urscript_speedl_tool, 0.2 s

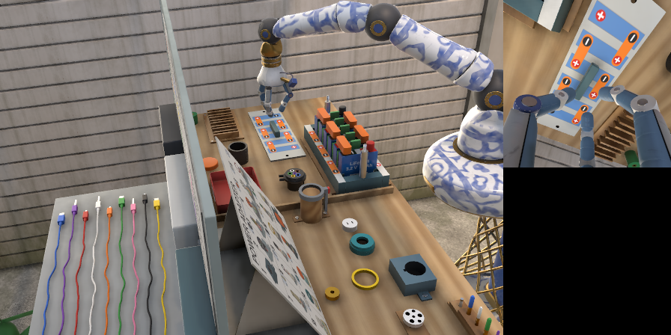R 29 748 1491, 0 100 0, -98 0 -20, 35, tips 0 -26 147, 23 13 147, -22 13 146. Base. Camera 838, -3 54 84, 100 5 0

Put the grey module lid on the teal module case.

speedl(in_tool([-0.002, 0.006, 0.066, 0.00, 0.00, 0.00]), a=5)
rq_move(192)
set_thumb([0.000, 0.000, 0.000])
set_index([0.000, 0.000, 0.000])
set_middle([0.000, 0.000, 0.000])
set_base([0.000, 0.000, 0.00])
